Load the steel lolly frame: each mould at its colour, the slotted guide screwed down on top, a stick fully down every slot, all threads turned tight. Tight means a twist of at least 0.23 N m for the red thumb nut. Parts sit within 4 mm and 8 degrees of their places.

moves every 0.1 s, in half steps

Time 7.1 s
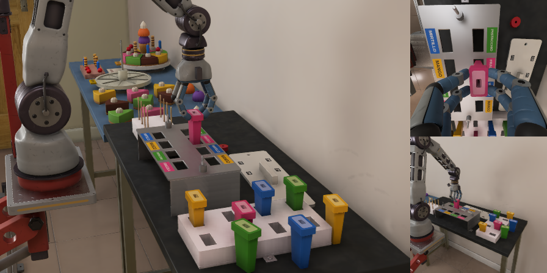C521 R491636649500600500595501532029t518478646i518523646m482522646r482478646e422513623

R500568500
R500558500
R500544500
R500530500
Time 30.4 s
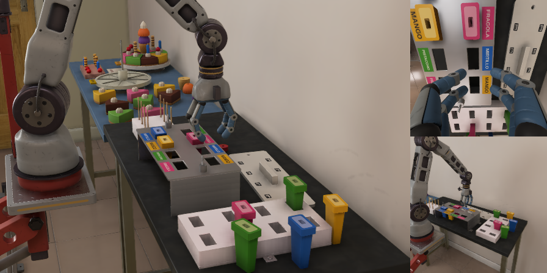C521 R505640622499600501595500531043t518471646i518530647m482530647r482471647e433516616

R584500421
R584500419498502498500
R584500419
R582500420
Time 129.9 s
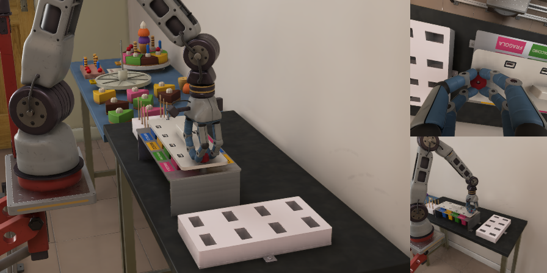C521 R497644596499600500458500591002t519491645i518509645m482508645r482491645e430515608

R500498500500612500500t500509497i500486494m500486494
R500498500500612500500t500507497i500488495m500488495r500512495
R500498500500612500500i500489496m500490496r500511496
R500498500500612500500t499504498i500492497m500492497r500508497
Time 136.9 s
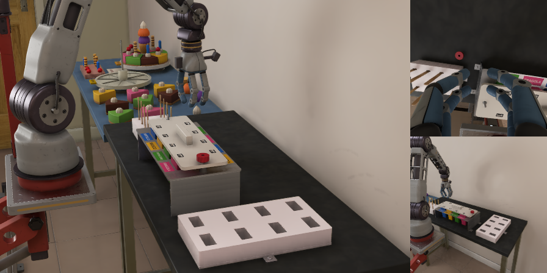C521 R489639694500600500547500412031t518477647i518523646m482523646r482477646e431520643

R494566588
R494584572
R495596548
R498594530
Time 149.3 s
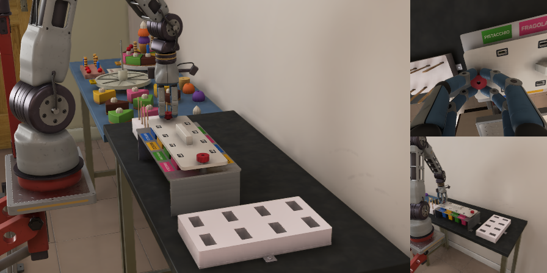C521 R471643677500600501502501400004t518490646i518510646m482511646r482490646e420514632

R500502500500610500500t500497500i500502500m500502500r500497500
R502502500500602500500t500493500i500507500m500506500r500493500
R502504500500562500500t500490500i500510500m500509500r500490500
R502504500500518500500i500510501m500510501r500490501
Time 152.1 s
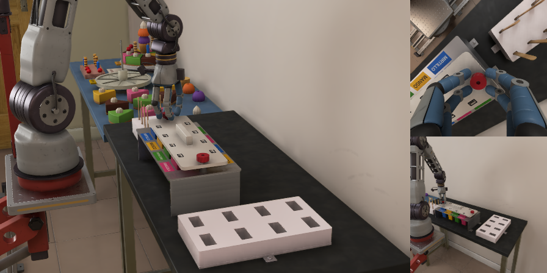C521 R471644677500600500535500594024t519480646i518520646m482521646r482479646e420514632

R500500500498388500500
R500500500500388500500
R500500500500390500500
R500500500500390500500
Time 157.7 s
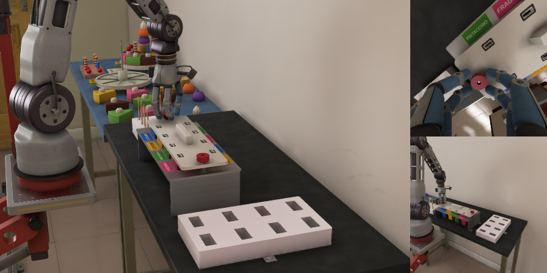C521 R471644677500600500477500403026t518479647i518521647m482520647r482479646e420514632

R500500500498390500500
R500500500500390500500
R500500500500390500500
R500500500500390500500
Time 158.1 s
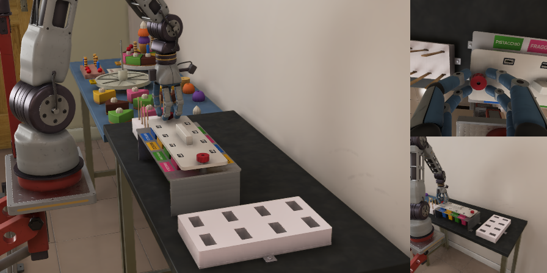C521 R471644677500600500551500414026t518479647i518521647m482520647r482479646e420514632

R500500500500390500500
R500500498500388500500
R500500500500388500500
R500500500500390500500
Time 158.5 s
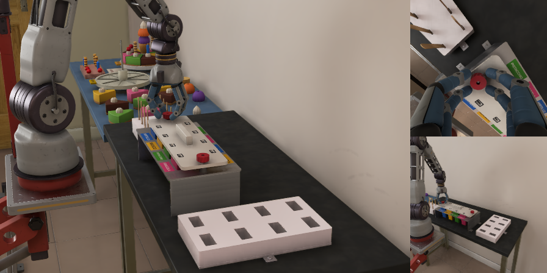C521 R471644677500600500597500475026t518479647i518521647m482520647r482479646e420514632

R500500500498390500500
R500500500498390500500
R500500500500388500500
R500500500500388500500
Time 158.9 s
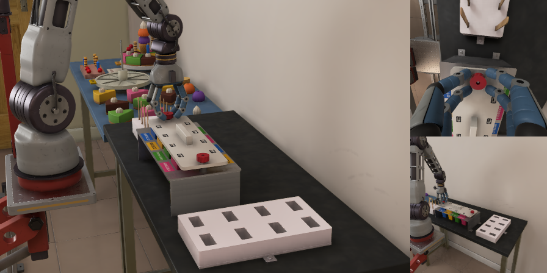C521 R471644677500600500586500551026t518479647i518521647m482520647r482479646e420514632

R500500500500390500500
R500500500500390500500
R500500500500390500500
R500500500498388500500
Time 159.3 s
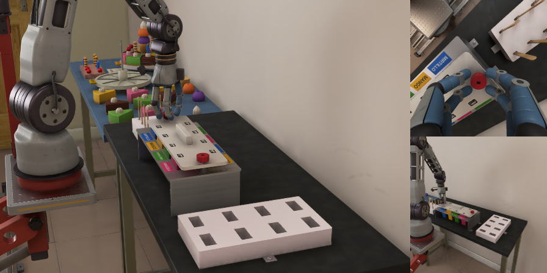C521 R471644677500600500526500597026t518479647i518521647m482520647r482479646e420514632

R500500500498388500500
R500500500500390500500
R500500500500390500500
R500500500498390500500
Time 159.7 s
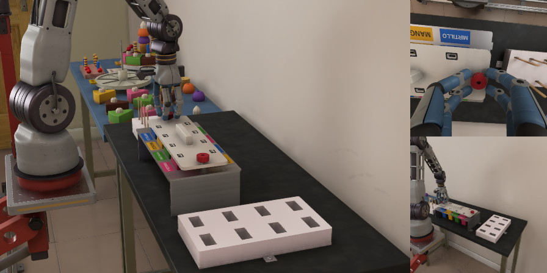C521 R471644677500600500450500587026t518479647i518521647m482520647r482479646e420514632

R500500500498388500500
R500500500500388500500
R500500500500390500500t500502500i500498500m500498500r500501500
R500500500500390500500t500505500i500495500m500495500r500504500
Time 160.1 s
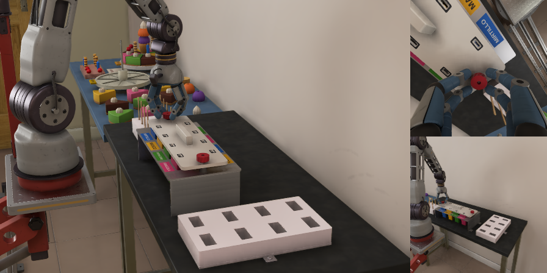C521 R471644677500600500404500527024t518480646i518520647m482520647r482480646e420514632

R500500500500390500500i500495500
R500500500500388500500t500505500i500495500m500495500r500504500
R500500500498396500500t500505500i500495500m500495500r500504500
R500500500498432500500i500495500r500504500
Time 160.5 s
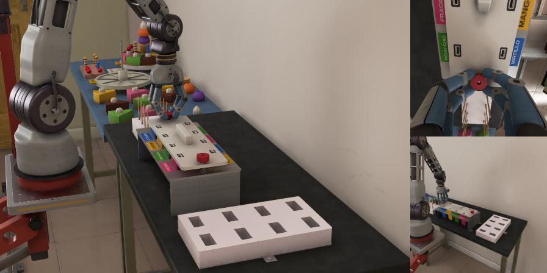C521 R471644677500600500411500455012t518487647i518514647m482514647r482484646e420514632

R500500500500472500500t500503500m500499500r500504500
Rt500502499i500496498m500496498r500503499
Rt500506497i500491496m500490496r500508497
R500500500500508500500t500509496i500487494m500486494r500512495
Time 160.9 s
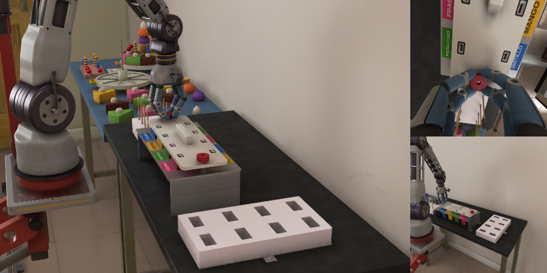C521 R471644677500600500413500450006t518489646i518511646m482512646r482489645e420514632

R500500500500544500500r500511495
R502498500500584500500t500507497i500490496m500489495r500508496
R502498500500608500500t500506497i500492496m500490496r500507497
R502498500500612500500t500507497i500490496m500489495r500508497
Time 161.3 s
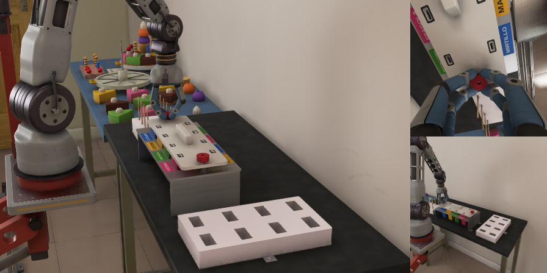C521 R471644677500600500400500506005t519490645i518511646m482511646r482490645e420514632

R500498500500612500500t500508497i500488495m500487495r500509496
R500498500500612498500t500509496i500486494m500485493r500512495
R500498500500612498500
R502498500502612500500i500487494m500486494r500511495
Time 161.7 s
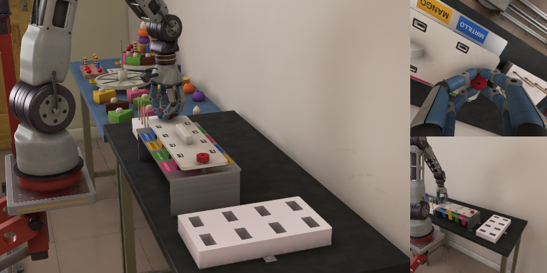C521 R471644677500600500434501575004t519490646i518510645m482510646r482490645e420514632

R502498500502612500500t499508496i500488495m500487494r500510495
R502498500500612500500i500489495
R502498500500612500500m500488495r500509496
R502498500500612500500
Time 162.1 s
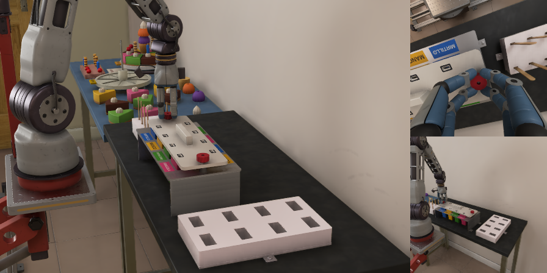C521 R471644677500600500507500600004t519490645i518510645m482510646r482490645e420514633

R502498500500612500500t500509496i500488494m500486494r500511495
R502498500500612500500i500487494
R502498500502612498500
R500498500502612498500
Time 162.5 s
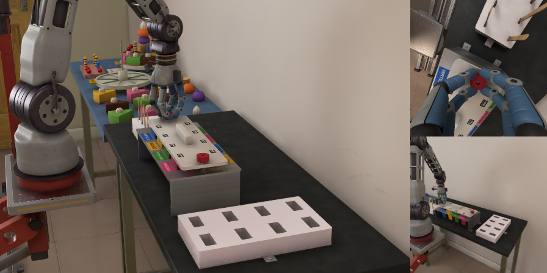C521 R471644677500600500575500566004t519490645i518509645m482510645r482490645e420514633

R500498500500612500500
R500498500500612500500
R500498500500612500500
R500496500502612500500t499509496i501489495
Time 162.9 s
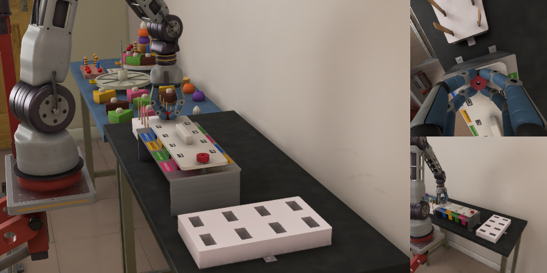C521 R471644677500600500600500493004t519490645i518509645m482510645r482490645e420514633

R500498500500612500500
R500498500500612500500
R500496500500612500500
R500496500500612500500
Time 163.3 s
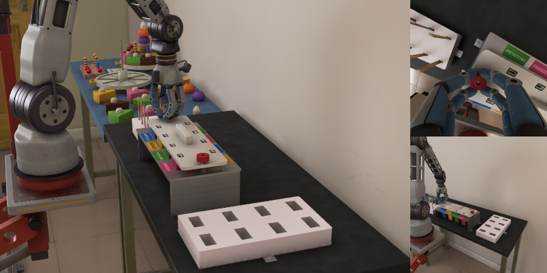C521 R471644677500600500565500424004t519490645i518509645m482510646r482490645e420514633

R500498500500612500500
R500498500500612498500
R502496500500612498500
R502496500500612500500t499507497i501492497m501490496r501508496
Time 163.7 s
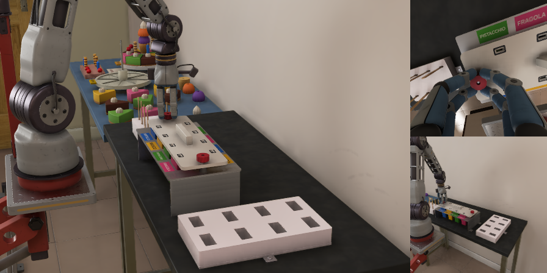C521 R471644676500600500493500400004t519490645i518509645m482510646r482490645e420514632

R502498500502612500500t500502499i500497499m500497499r500503499
R502498500502604500500t500499500i500501500m500500499r500499500
R500498500500562500500m500500499
R500498500500518500500t500499500m500500499r500499500
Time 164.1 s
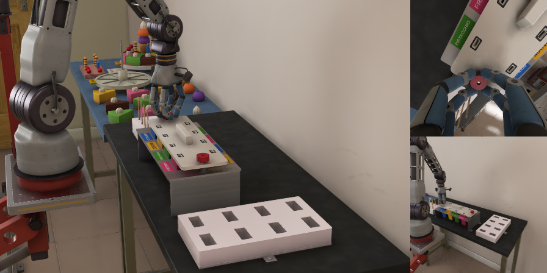C521 R471644677500600500440500420008t519488646i518511646m482512646r482488645e420514632

R500498500500496500500t500499500i500500499m500500499r500499500
Rt500497500i500503500m500502500r500497500
Rt500493500i500508500m500507500r500492500
Ri500509501m500509501r500491501
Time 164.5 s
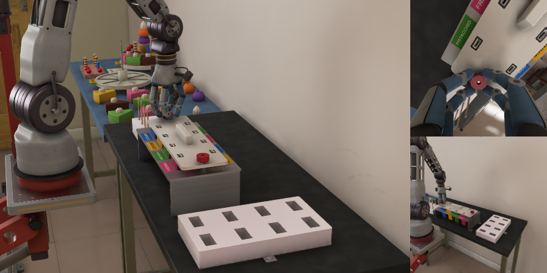C521 R471644677500600500442500419017t519483646i518516646m482516646r482484645e420514632

R500500500500494500500i500507501m500507501r500494501
R500500500500460500500t500498501i500503501m500503501r500498501
R500500500498420500500
R500500500498396500500
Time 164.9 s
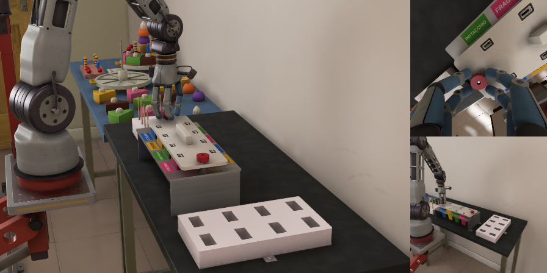C521 R471644677500600500475500403025t519480647i518521647m482521647r482480646e420514632

R500500500500390500500
R500500500500390500500
R500500500500390500500
R500500500500390500500
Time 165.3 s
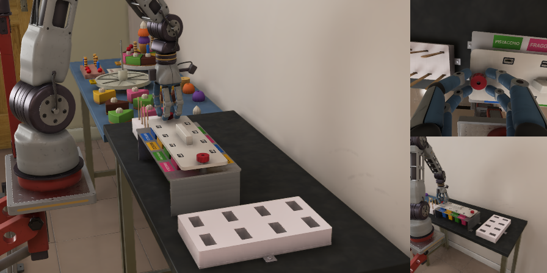C521 R471644677500600500541500409025t519480647i518521647m482521647r482480646e420514632

R500500500500390500500
R498500500500390500500
R500500500500388500500
R500500500500388500500
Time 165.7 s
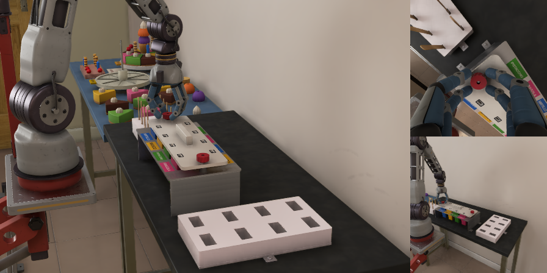C521 R471644677500600500596500473025t519480647i518521647m482521647r482480646e420514632

R500500500500390500500
R500500500500390500500
R500500500500390500500
R500500500498388500500
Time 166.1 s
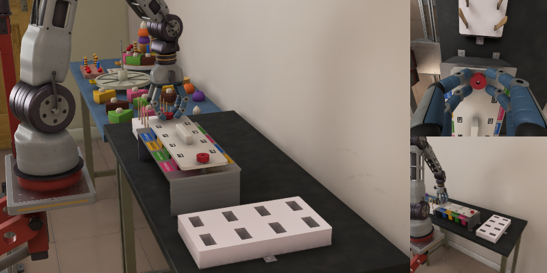C521 R471644677500600500587500548025t519480647i518521647m482521647r482480646e420514632

R500500500498388500500
R500500500500390500500
R500500500500390500500
R500500500500390500500
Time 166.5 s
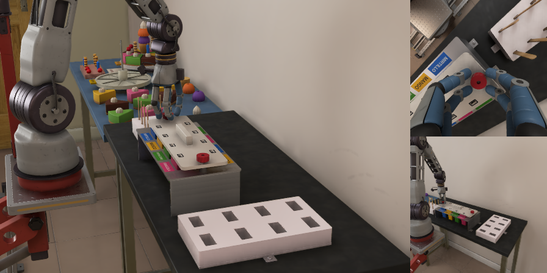C521 R471644677500600500528500596025t519480647i518521647m482521647r482480646e420514632

R500500500500390500500
R500500500500390500500
R500500500498388500500
R500502500498388500500
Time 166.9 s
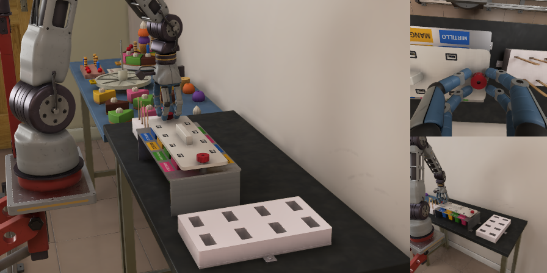C521 R471644677500600500452500588025t519480647i518521647m482521647r482480646e420514632

R500500500500390500500
R500500500500390500500
R500500500500390500500t500502500i500498500m500498500r500501500
R500500500500388500500t500506500i500494500m500495500r500505500
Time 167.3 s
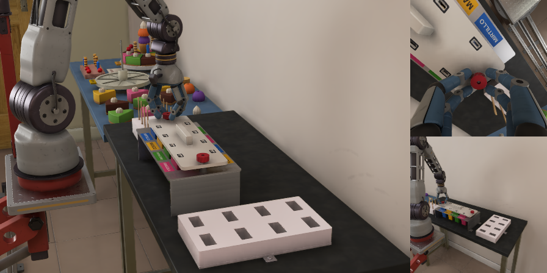C521 R471644677500600500404500529023t519481647i518520647m482520647r482480646e420514632

R500500500500388500500m500495500
R500500500500390500500t500506500i500494500m500495500r500505500
R500500500498394500500t500504500i500495500m500494500r500505500
R500500500500428500500t500502499i500497499m500497499r500502499
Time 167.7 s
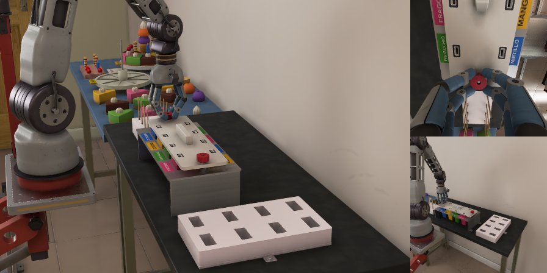C521 R471644677500600500410500456010t519488647i518514647m482514647r482486647e420514632

R500500500t500506497i500491496m500491496r500508497
R500500500500494500500t500501500i500497499m500498500r500503500
Rt500502499i500496498m500497499r500503499
Rt500505498i500490497m500491497r500509497
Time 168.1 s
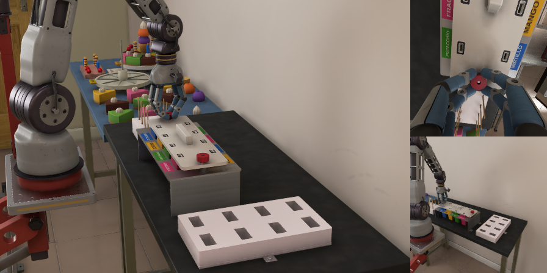C521 R471644677500600500413500450006t519490646i518512646m482512646r482487646e420514632

R500500500500506500500t500509496i500486494m500486494r500513494
R500500500500540500500t500508497i500487495m500488495r500512495
R500498500500582498500t499506498r500510496
R500498500500606498500i500491497m500492497r500508497
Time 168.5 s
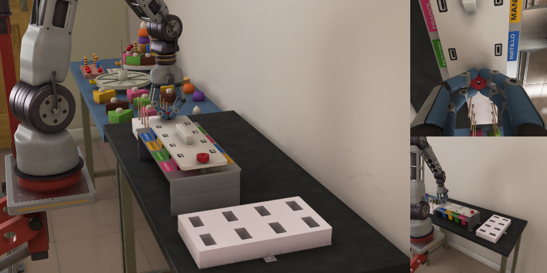C521 R471644677500600500401500486001t519492645i518509645m482509645r482490645e420514632

R502498500500610500500t499504498i500492497m500493497r500507497
R502498500502612500500t500503499i500494498m500494498r500506498
R502498500502612500500t500502500i500496499m500496499r500504499
R500498500500612500500t500501500i500497499m500497499r500502500
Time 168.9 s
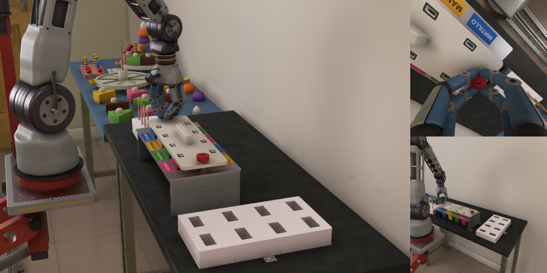C521 R471644677500600500420500559002t519491646i518510646m482510646r482490646e420514632

R500500500500612500500t499500500i500498499m500498499
R500500500500612500500i500498499r500501500
R500500500500612500500t499499500i500499500m500499500
R502500500500612500500r500501500
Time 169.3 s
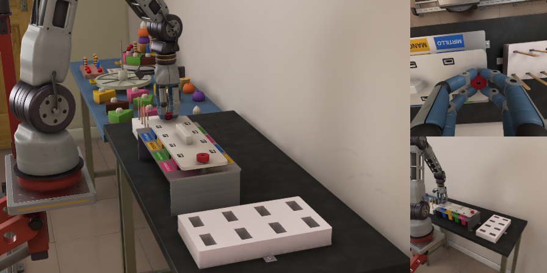C521 R471644677500600499485501599004t519490646i518510646m482510646r482489646e420514633

R500500500502612500500i500499500m500499500
R500500500502612500500
R500500498500612500500r500500499
R500500500500612500500i500500499
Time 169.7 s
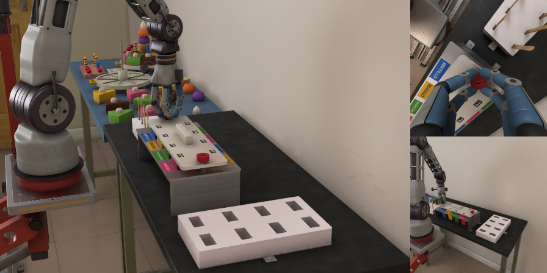C521 R471644677500600500560500580004t519490646i518510647m482510646r482489646e420514632

R500500500500612500500m500499500
R500500500500612500500
R500500500500612500500
R500500500500612500500i500499500r500501500
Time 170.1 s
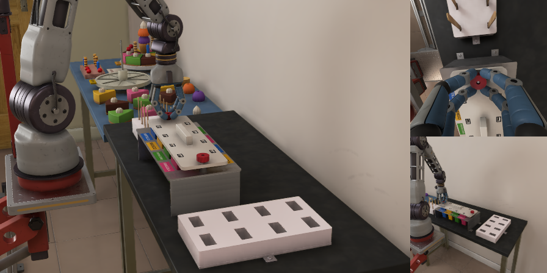C521 R471644677500600500599500514004t519490646i518510646m482510646r482488646e420514633

R500500500500612500500m500499499r500502500
R500498500500612500500
R500498500502612498500
R500500500502612498500r500501500
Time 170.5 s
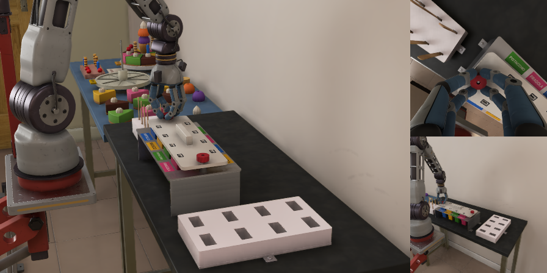C521 R471644677500600500580500440004t519490646i518510646m482510646r482489646e420514632

R500500500500612500500m500499500
R500500500500612500500
R500500500500610500500
R500498500500610500500
